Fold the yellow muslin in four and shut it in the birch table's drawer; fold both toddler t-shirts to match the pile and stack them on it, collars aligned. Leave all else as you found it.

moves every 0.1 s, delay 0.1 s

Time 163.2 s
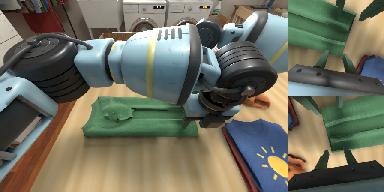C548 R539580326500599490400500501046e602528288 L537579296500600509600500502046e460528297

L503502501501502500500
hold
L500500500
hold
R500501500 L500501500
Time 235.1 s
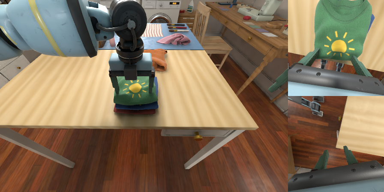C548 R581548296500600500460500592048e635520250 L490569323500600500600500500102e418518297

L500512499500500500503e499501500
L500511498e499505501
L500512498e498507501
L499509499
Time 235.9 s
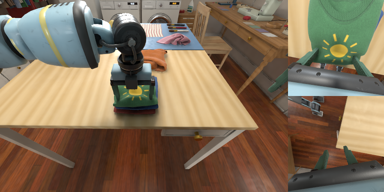C548 R581548296500600500460500592048e635520250 L490576323500600500600500500107e417521298

L499498500
L499490500
L500484501
L500479502
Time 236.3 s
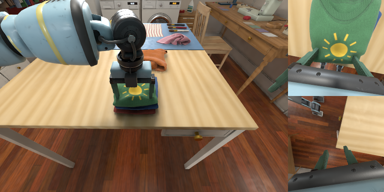C548 R581548296500600500460500592048e635520250 L490574323500600500600500500107e417520298

L500480502
L500485503500500500491
L500490506
L500493511500500500484
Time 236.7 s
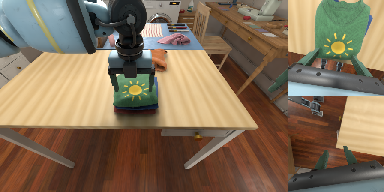C548 R581548296500600500460500592048e635520250 L490566324500600500600500500098e418516297

L499495517
L498497522500500500489
L498498526
L498498528500500500490
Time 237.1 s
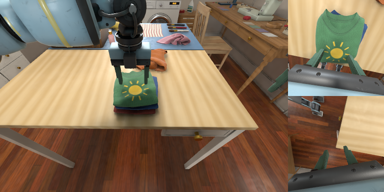C548 R581548296500600500460500592048e635520250 L490564333500600500600500500076e422517298

L498498528
L498498526501500500489
L498498521
L499499515
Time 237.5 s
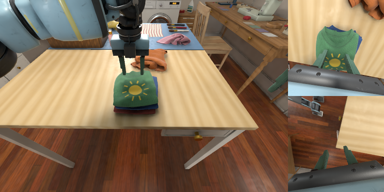C548 R581548296500600500460500592048e635520250 L489563344500600500600500500055e427518299

L499500509
hold
hold
hold
L500504500
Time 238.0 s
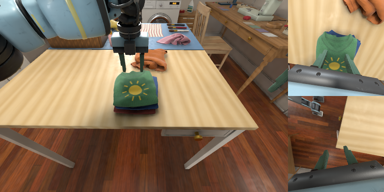C548 R581548296500600500460500592048e635520250 L489563346500600500600500500055e429518299

L500508500
L500512501e500503501
L500514501500500500503e500503501
L500515501
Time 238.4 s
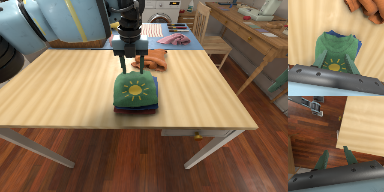C548 R581548296500600500460500592048e635520250 L489566346500600500600500500055e428519299

L500515500
L500514501
L500514501
L500512501
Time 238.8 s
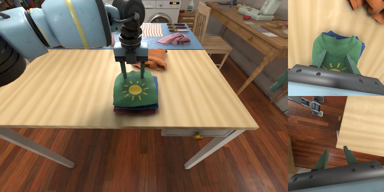C548 R581547296500600500460500592048e635520250 L489573347500600500600500500058e428522300

L500508500
L500504500
L500503500
hold
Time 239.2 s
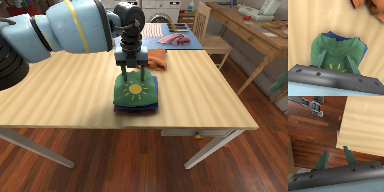C548 R581547296500600500460500592048e635520250 L489575347500600500600500500057e428523300

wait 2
L500502500500500500506
L501502501500500500511
L502502501
L503502501500500501506
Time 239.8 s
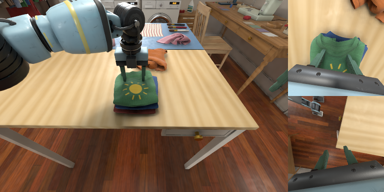C548 R581547296500600500460500592048e635520250 L489575347501600500600499500068e428523300

L503502501
L504501501499500500506
L504502501
L504502501500500500506
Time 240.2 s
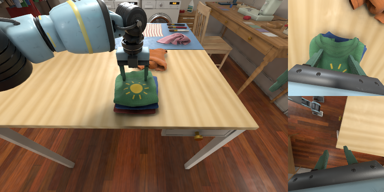C548 R581547296500600500460500592048e635520250 L490575348500600500600500500079e430523300

L503502501
L503502501500500500506
L503502501
hold
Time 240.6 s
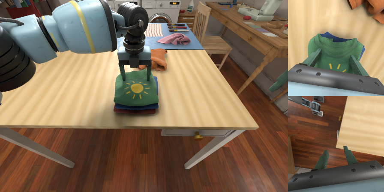C548 R581547296500600500460500592048e635520250 L491575348500600500600500500089e431524300

hold
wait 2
R499500503 L501497500
R498500505 L501491500
R498501506 L501486501
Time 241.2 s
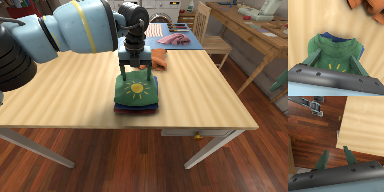C548 R580547297500600500460500592048e635520251 L492574348500600500600500500090e432523300

R497501506 L500483501
R497500506500499500500 L500481500
R497500507 L500482500
R496501508 L500485500
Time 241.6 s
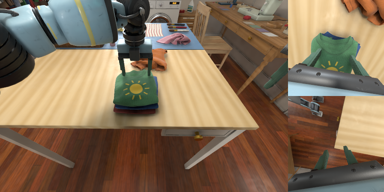C548 R579547299500600500459500591048e633520253 L492567348500600500600500500090e433519299

R496501509 L500487500500500500497
R496500509 L500490500500499500497
R496500509 L500492500500498500497
R496501510500499500500 L500493500500497500500
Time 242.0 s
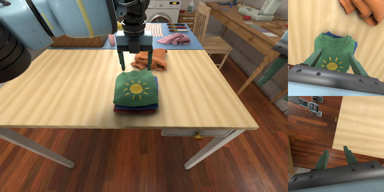C548 R577547303500600500459500591048e631519256 L492562348500600500600500501086e433517299

R495501510 L501493499500496500500
R495501511e495496507 L501494499500494500500
R495501511e495494506 L501494499500492500495
R495500511501499500500e494495507 L500494499500490500500
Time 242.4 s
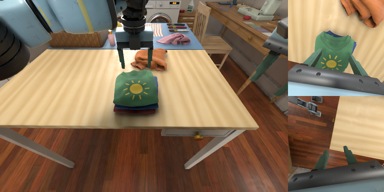C548 R576548308500600499458500591048e629518260 L492560348500600500600500508081e434516299

R495501510e494499508 L500495498500490500500
R495500511 L501495498500488500500
R495500512500499500500 L501495498500487500496
R495501512 L501495498500486500500
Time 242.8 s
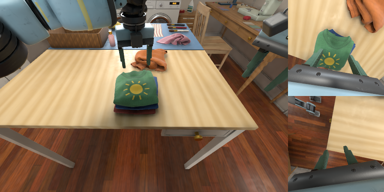C548 R574548312500600500458500591048e627518262 L492558347500600500597500523081e434515298

R495501512 L501494498500486500500
R495501512 L501495498500485500500
R495501512500499500500 L501495497500484500496
R495501512 L500496497500483500500
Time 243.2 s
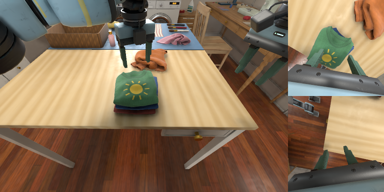C548 R572549317500600500457500590048e624517266 L493555346500600500590500543077e434513298

R495500512 L501496497500482500500
R495500511 L501496497500482500500
R495500511501499500500 L502495497500482500496
R495501512 L501496498500482500500
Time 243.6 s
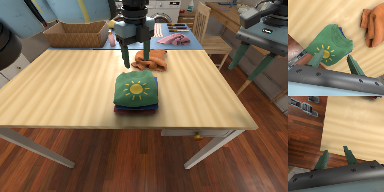C548 R569549322500600500456500590048e621517270 L493554345500600500576500565073e434512297

R495501512 L501496497500481500500
R495501511 L501497497500481500500e499493497
R495501511500499500500 L501496497500481500496
R495500511e491496507 L502496497500482500500
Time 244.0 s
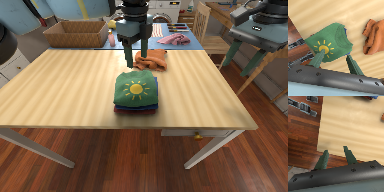C548 R567549328500600500455500589048e616517274 L493552344500600500551500586065e434509296

R495500511e492496506 L502497497500482500497
R495500510e492497506 L501497497500482500500
R496501510500499500500 L501497498500482500500
R496501509 L501498498500483500500
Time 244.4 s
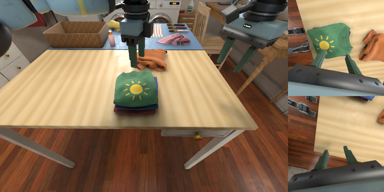C548 R565549332500600500454500589048e614516276 L494550343500600500529500596062e434507296

R496500509 L501497497500484500496
R496501509 L501497497500484500500
R496501509 L501498498500485500500
R497500508 L501498498500486500500
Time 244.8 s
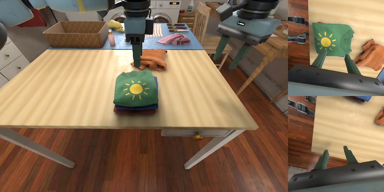C548 R563550337500600500454500589048e610516280 L495549341500600500502500600058e434506295

R497500507500499500500 L501498498500487500496
R497500507 L500498498500487500500
R497500506 L500498498500488500500
R497500505 L501498499500490500500
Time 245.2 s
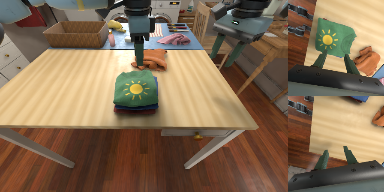C548 R562550339500600500453500588048e608515281 L495548341500600500484500599054e434505295

R498500505 L501498499500492500496
R498501505 L501499499500493500500
R498501504 L500499499500494500500
R499500502
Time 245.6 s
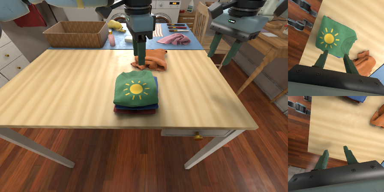C548 R561550342500600500453500588048e606515282 L495548340500600500471500596050e434504294

hold
hold
B503500500
B513500500
B527500500
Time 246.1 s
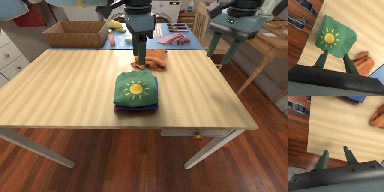C548 R561550342500600500453500588048e605516284 L495547340500600500469500595050e434504296

B541501500
B552501501
B559501501
B561501501
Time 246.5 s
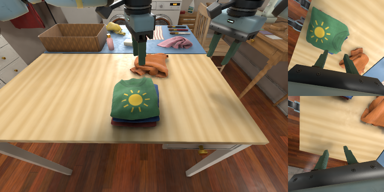C548 R561550342500600500453500588048e605515286 L495547340500600500469500595050e434504298

B560501500
B555500500
B547500500
B535500501
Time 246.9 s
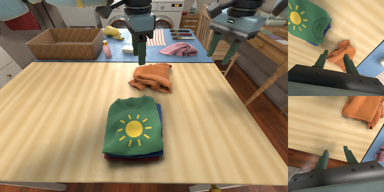C548 R561550342500600500453500588048e605515284 L495548340500600500469500595050e434504296

B522501501
hold
hold
hold
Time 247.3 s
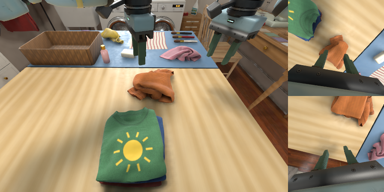C548 R561550342500600500453500588048e605515282 L495548340500600500469500595050e434504294

hold
hold
hold
hold
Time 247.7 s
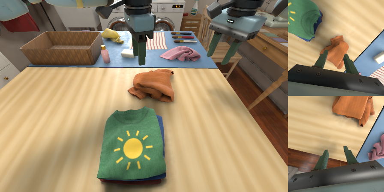C548 R561550342500600500453500588048e605515282 L495547340500600500469500595050e434504294

R500500500
R498503502501497503500 L497499500500501498500
R496505503502494506497 L494499499500501496500
R495506504503493508500 L492498498500502495500
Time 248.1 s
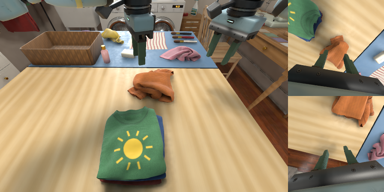C548 R560551343497600501450498587048e606517282 L494547340502600500469500595050e431504294

R495507505504492509497 L491497498501502494503
R494508505504491510500 L490497498500502493500
R493509505504490511500 L489497498500503492500
R493509506505489512500 L488497498500503492500
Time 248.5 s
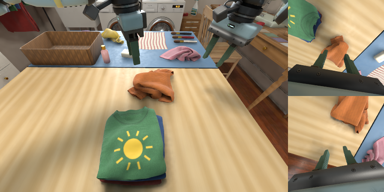C548 R558553345483598505441485579045e610522281 L490546339511599500473503596053e421505294

R492510506505488513496 L487496497500503492500
R492510506505488513500 L487496497500503491500
R492510506505488513500 L486496498500503490500
R492509506505489513500 L485496498500503491500
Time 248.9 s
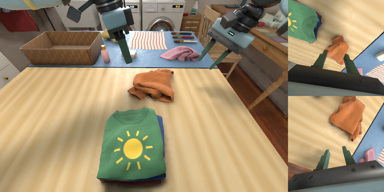C548 R554558347464593508432468566041e613529280 L485544338524597500478505597053e410508292

R492509506505489513496 L485495497501503491500
R491509505506490512500e504513498 L486495496501504490500
R491509505506491512500e503512499 L485495497500504490503
R492509505505491511500 L484495497500503490500
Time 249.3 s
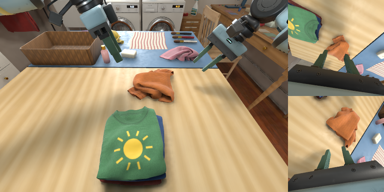C548 R551562350446584508430450552037e615535279 L478542337538593500484507598053e399512289

R493509505505492510500 L485495497500503490500
R491508504506493510500 L485495497500504490500
R491508504506494510497 L485495496500504490500
R491509505507495509500 L485495497500503490500
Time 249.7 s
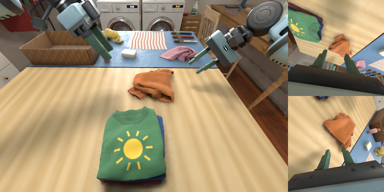C548 R547565352433574508434436539036e615542279 L472540335551586497490509599056e390517285

R490509505507495509500 L485495497500503490500
R489509505507494510500 L486495497501503491500
R489510505508495510500 L487495497501503491500
R489509504508495509500 L488496497500503492500e487506490
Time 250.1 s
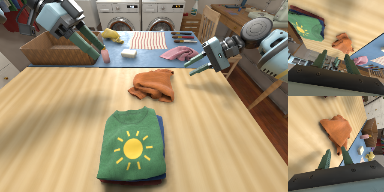C548 R544568354424564509440425528034e615547279 L466538334561579496495509599056e384521282

R489509504508495509500 L487496498500503493503
R489508504507496508500e495512501 L488495498500503493500
R490507504507497508500 L490496498500503493500
R492507503506497507500 L491497498500502494500
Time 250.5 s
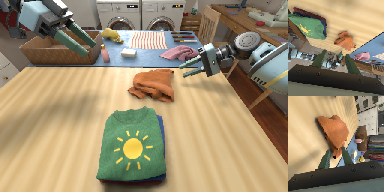C548 R539572356415551511450414513034e612555279 L460536333571570493502509600059e378524278

R493508503505497506500 L492498498500502495500
R494504503505498505500 L493498498500501496500
R495503502503498504500 L495498499500501497500
R497502501502499502500 L497498499500501498500
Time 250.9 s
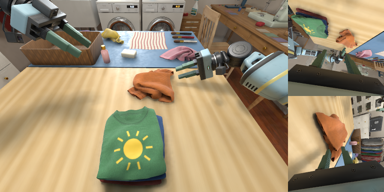C548 R536575357410543511457410505034e610560279 L457535332575565491504508600059e376527276

hold
R500500500500500500500
hold
R500500499
R501501495500500499500
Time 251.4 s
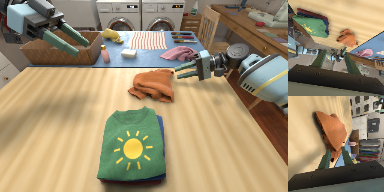C548 R535575357410542511458409503034e610560279 L456535332576564491505508600059e376527276

R502501490500500497503
R502501486499500496500
R502501484499500496500
R503501482499500495500
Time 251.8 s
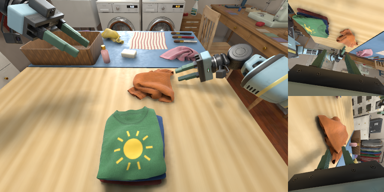C548 R536576354411545511455411504037e613559277 L456535332576564491505508600059e376527276

R504501480500500495500e515492489
R503501479500500495500e515491489
R503501479499500495504
R503501479499500495500
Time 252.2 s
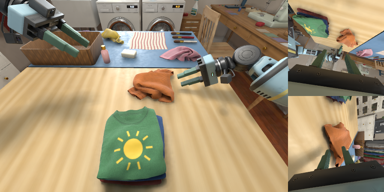C548 R537577344416553511448415505038e621556271 L456535332576564491505508600059e376527276

R504501479499499494500
R504501480499499494500
R503501481500500495504
R502501483500500496500
